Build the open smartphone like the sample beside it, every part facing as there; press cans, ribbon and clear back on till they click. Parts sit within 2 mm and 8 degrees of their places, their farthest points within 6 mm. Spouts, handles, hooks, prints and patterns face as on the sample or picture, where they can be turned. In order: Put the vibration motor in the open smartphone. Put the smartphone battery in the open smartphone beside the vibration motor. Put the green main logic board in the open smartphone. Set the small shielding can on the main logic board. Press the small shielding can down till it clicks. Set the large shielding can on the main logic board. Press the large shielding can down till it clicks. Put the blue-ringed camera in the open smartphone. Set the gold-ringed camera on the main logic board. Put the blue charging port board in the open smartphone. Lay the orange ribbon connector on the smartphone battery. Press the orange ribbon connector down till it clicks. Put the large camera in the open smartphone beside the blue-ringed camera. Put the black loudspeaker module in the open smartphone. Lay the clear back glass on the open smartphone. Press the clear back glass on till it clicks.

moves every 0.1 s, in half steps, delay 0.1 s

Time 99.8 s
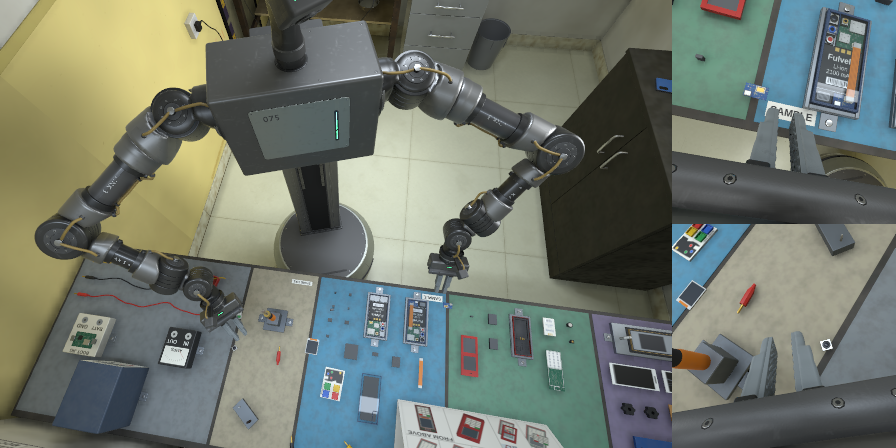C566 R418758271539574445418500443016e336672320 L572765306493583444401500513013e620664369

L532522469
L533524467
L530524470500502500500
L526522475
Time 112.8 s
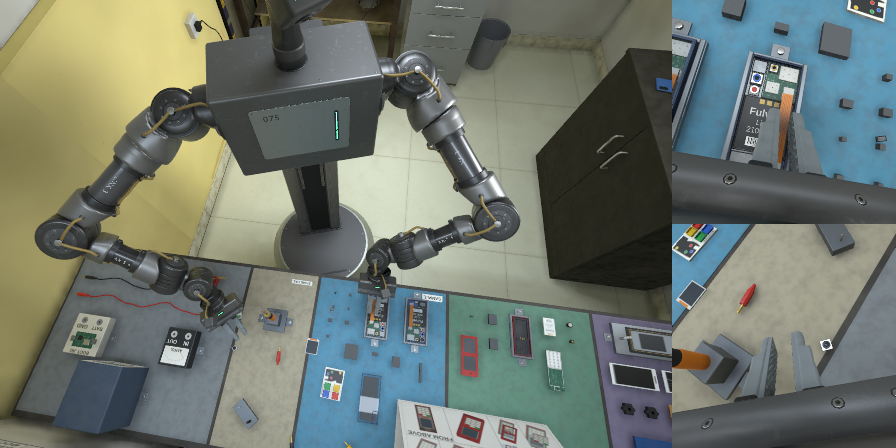C566 R418758271539574445418500443016e336672320 L518768290492579439401500513010e586682334

L499512503
L501510502
L500506500
L500504500500500500510
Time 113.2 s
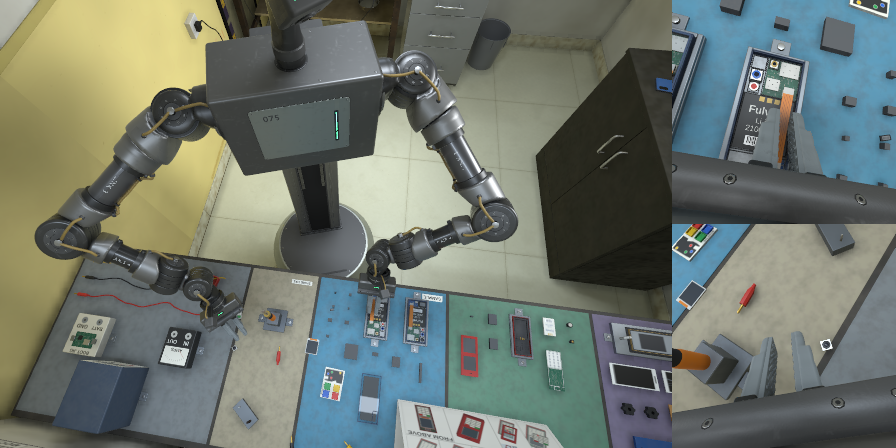C566 R418758271539574445418500443016e336672320 L518770291492579439401500513010e586683334

L500502500500500500504
hold
hold
hold
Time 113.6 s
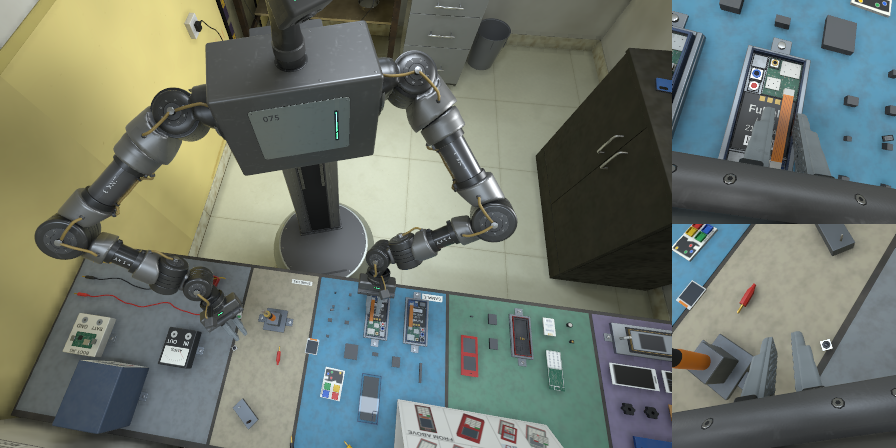C566 R418758271539574445418500443016e336672320 L518770291492579439401500513014e586684334

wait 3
L502498499
L502496499500500500486
L502496499
hold
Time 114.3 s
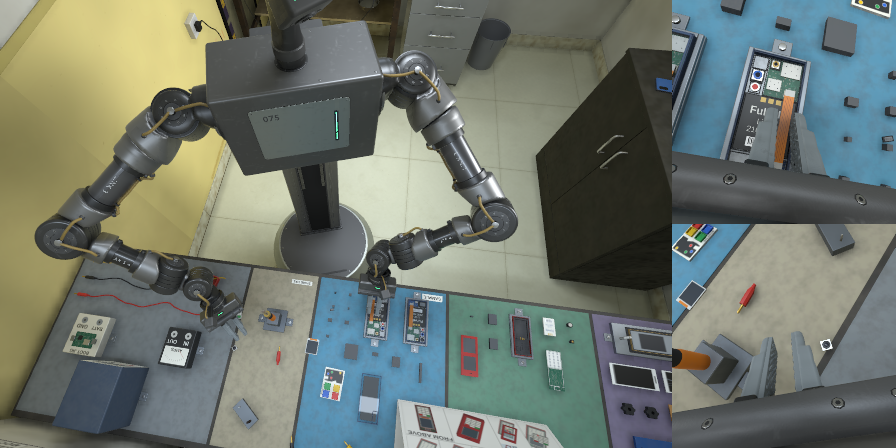C566 R418758271539574445418500443016e336672320 L518770290492579439401500513014e586683334

hold
hold
L500502500
L500506500
L500508500
